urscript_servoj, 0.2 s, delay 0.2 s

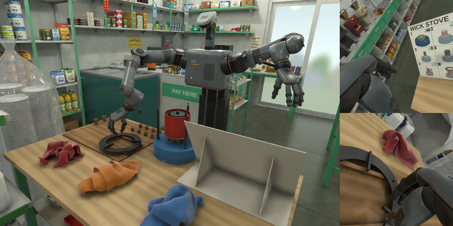R joints 85 49 -103 72 -117 63 -97, 656 -239 72, -10 -15 -98, 85 -52 -1, 23, tips 17 27 123, 25 67 125, 6 67 125, -14 67 121. L joints 71 139 -74 116 -91 59 -132, 399 522 332, 0 0 -100, -70 -71 0, 96, tips 17 13 122, 29 -106 123, 6 -107 125, -18 -107 121. Torso joints 682. Camera 1417 636 579, -78 -53 -33, -57 82 2
servoj([1.4820, 0.8531, -1.8042, 1.2501, -2.0450, 1.0933, -1.6951]) # right
rq_move(193) # right
set_thumb([0.017, 0.027, 0.123]) # right
set_index([0.025, 0.067, 0.125]) # right
set_middle([0.006, 0.067, 0.125]) # right
set_ring([-0.014, 0.067, 0.121]) # right
servoj([1.2365, 2.4193, -1.2966, 2.0294, -1.5921, 1.0329, -2.3008]) # left
rq_move(0) # left
set_thumb([0.017, 0.013, 0.122]) # left
set_index([0.029, -0.106, 0.123]) # left
set_middle([0.006, -0.107, 0.125]) # left
set_ring([-0.018, -0.107, 0.121]) # left
set_torso([0.682])

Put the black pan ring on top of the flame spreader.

servoj([1.4380, 0.8169, -1.8123, 1.2102, -2.0723, 1.0567, -1.6665]) # right
rq_move(191) # right
set_thumb([0.017, 0.027, 0.124]) # right
set_ring([-0.015, 0.067, 0.121]) # right
servoj([1.2366, 2.4201, -1.2970, 2.0297, -1.5917, 1.0324, -2.3013]) # left
